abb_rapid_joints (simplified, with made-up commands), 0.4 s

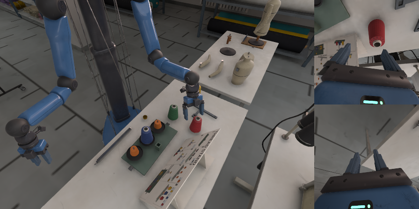R joints 46 14 88 5 -91 -22, 434 -551 134, 19 -8 -98, 40 92 0, 40. L joints 4 19 83 6 -81 -16, 632 226 157, 37 -8 -93, 21 98 0, 90. Torso joints 759. Base. Camera 1010 -264 884, -57 36 -74, 55 84 -1
T_ROB_R: MoveAbsJ [45.7,14.5,87.8,4.8,-91.3,-21.8], v10, fine, tool0;
T_ROB_R: g_MoveTo 40.5;
T_ROB_L: MoveAbsJ [3.5,19.0,83.4,6.1,-81.1,-15.5], v10, fine, tool0;
T_ROB_L: g_MoveTo 90.4;
Set_torso [759.1];
Set_base [0.0,0.0,0.0];

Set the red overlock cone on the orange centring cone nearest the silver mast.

T_ROB_L: MoveAbsJ [7.1,20.7,77.9,7.3,-77.6,-19.5], v100, fine, tool0;
